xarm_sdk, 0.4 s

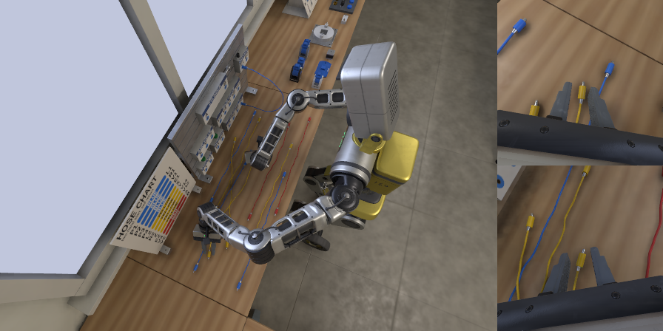R 452 35 48, 35 -54 -77, -84 -55 0, 33. L 429 546 50, -22 60 -77, 94 33 0, 27. Base. Camera 176 534 1155, 23 -34 -91, -90 -44 -6
right.set_servo_cartesian([451.7, 35.4, 47.9, -179.9, -40.0, -56.7])
right.set_gripper_position(251)
left.set_servo_cartesian([429.0, 546.4, 50.2, -179.8, -39.8, 109.4])
left.set_gripper_position(205)
base.move(0.0, 0.0, 0.0)

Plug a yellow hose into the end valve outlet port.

right.set_servo_cartesian([451.6, 35.6, 47.0, -180.1, -40.1, -56.4])
left.set_servo_cartesian([428.8, 547.3, 47.9, -179.9, -40.1, 109.9])
